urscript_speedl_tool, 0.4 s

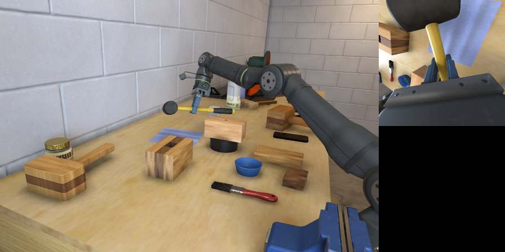R 26 293 1114, -27 90 -33, -18 29 94, 23. Camera 1318, 1 31 95, 100 -3 0

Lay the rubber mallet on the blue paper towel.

speedl(in_tool([-0.004, 0.079, 0.090, -0.33, -0.13, -0.63]), a=5)
rq_move(255)
